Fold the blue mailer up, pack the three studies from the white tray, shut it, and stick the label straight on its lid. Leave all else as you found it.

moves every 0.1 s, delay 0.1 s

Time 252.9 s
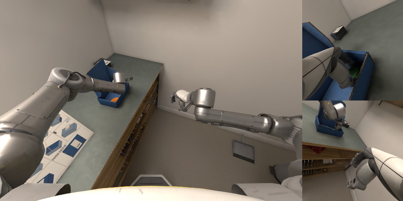C551 R540640359495600508455490589051t513517634i525584635m507585635r489543571e634593293 L436673425500600502557501418024t514479634i517425636m507452572r489455564e418576332 E500550

Lt499494499
L500500498499500500500t499497500i500503500m500500501
Lt500500501i500501500m500500499r500500499
Lt500501500i500500501
Lt500501500i500499500
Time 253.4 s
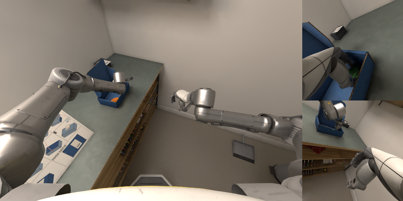C551 R540640359495600508455490589051t513517634i525584635m507585635r489543571e634593293 L436673425500600501557501418025t514479634i516424636m507452572r489455564e418576332 E500550

L499501498i500499500
Lt500501500i500498500
Lt499505500i500494500r500500501
Lt499507500i500489500m500500504r500501504
Lt499507499i500489499m500500506r500501506
Li500491499m500500506r500501505
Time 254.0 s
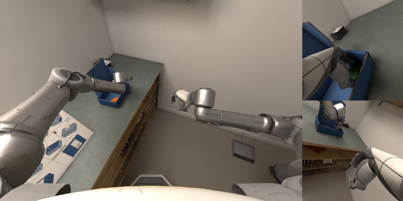C551 R540640359495600508455490589051t513517634i525584635m507585635r489543571e634593293 L436673425499600501557501418031t513483634i517420636m507453572r489456565e418576332 E500550

Lt499504499m500500505r500500504
Lt500499500i499498500
Lt500495500i500504500
Lt501484499i501514499m500500498r500500498
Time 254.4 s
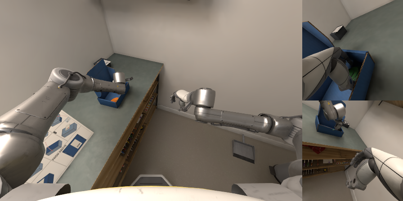C551 R540640359495600508455490589051t513517634i525584635m507585635r489543571e634593293 L436674425500600501557501418038t513487633i516412635m507453579r489456571e419576332 E500550

Lt502473496i502526496m500500496r500500497
Lt502468493i503530493r500500497
Lt501479496i502519496m500500497r500500497
Lt500487498i501510499m500500497r500500497
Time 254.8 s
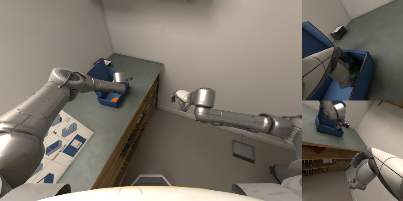C551 R540640359495600508455490589051t513517634i525584635m507585635r489543571e634593293 L436674425500600501557501418022t514476633i517424634m507453576r489456568e419576332 E500550

L500491499t499496500i500502500m500500497r500500497
L500476499t499504501i500494501m500500497r500499497
L499461498t499504500e488471503
L498452494t499503500i500496500m500500502r500500502e484464503
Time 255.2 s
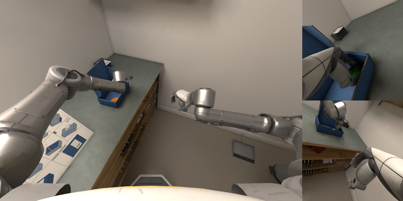C551 R540640359495600508455491589051t513517634i525584635m507585635r489543571e634593293 L436669424499600501557501418024t514477634i517422635m507453573r489456565e416573332 E500550

L497457482t500501500i499500500m500500507r500502507e477465498
L496472463t499503500i499498500e469472492
L495486450i500498500m500500505r500500505e466478487
L494492444e467483485
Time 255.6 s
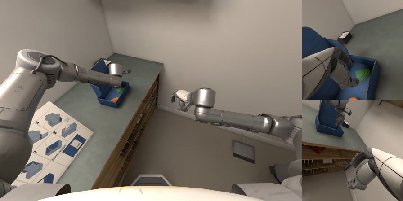C551 R540640359495600508455490589051t513517634i525584635m507585635r489543571e634593293 L435653417499600502557502418028t514480634i516418635m507453578r489457570e405558330 E500550

L494495443499500500500e470489485
L494495444e472492484
L494495444e474491483
L493494444e475492482
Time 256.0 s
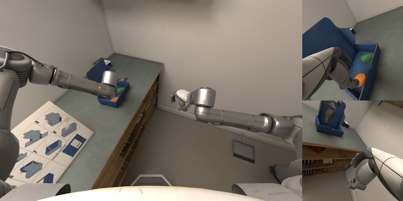C551 R540640359495600508455490589051t513517634i525584635m507585635r489543571e634592293 L433650393499600502557502418032t513482634i516416635m507453580r489456572e390551323 E500550

L487492447e472491479
L476486454499502500500e469485473
L465481464499504500500
L457476475498504500500
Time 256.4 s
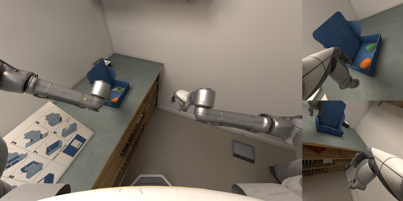C551 R540640359495600508455491589051t513517634i525584635m507585635r489543571e634593293 L428647372499600502556503417032t513482634i516416635m507453580r489456572e378547313 E500550

L453474481498504500500
L453473483499505500500e469474453
L452474485500506500500e474476452
L451477488500507500500e478480452
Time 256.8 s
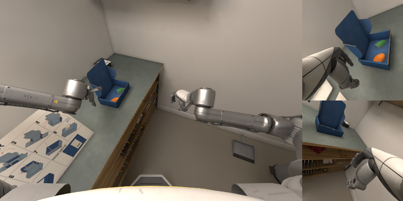C551 R540640359495600508455491589051t513517634i525584635m507585635r489543571e634593293 L409636363499600501550501413032t513482634i516416635m507453580r489456572e363537293 E500550

L449485494500509500500
L448492504500513500500
L448501513500516500500
L450508520500518500500
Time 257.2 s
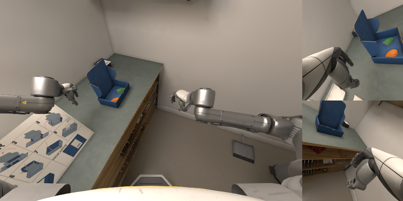C551 R540640359495600508455490589051t513517634i525584635m507585635r489543571e634593294 L387630361499600501537501407032t513482634i516416635m507453580r489456572e355531274 E500550

L452512523500518499500
L454513524501519499500e505505517
L453513523501519500500
L452513521501519500500
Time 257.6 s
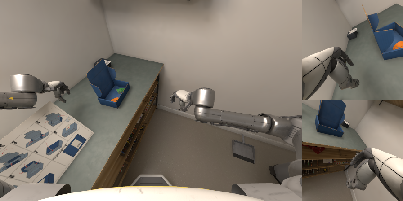C551 R540640359496600508455491589051t513517634i525584635m507585635r489543571e634593294 L366635370501600501510500400032t513482634i516416635m507453580r489456572e356532274 E500550

L453512511501517500500
L455510494501515501500e501519510
L460509474501511501500e490523487
L466508457501506500500e485516470
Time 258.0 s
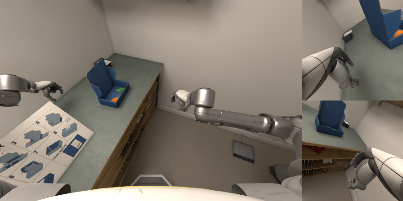C551 R540641359496600508455491589051t513517634i525584635m507585635r489543571e634593293 L345641374500600501483501401032t513482634i516416635m507453580r489456572e358536283 E500550

L473505450501503500500e486506466
L477504449500502500500e489501468
L478505450500502500500
L478505451500503500500
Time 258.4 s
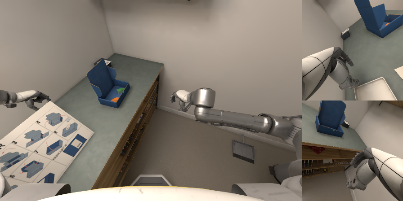C551 R540640359496600509455490589051t513517634i525584635m507585635r489543571e635593294 L333644355500600501477501403032t513482634i516416635m507453580r489456572e353539269 E500550

L477505451
L477505450500502499500
L477505449499503499500
L477504449499503500500
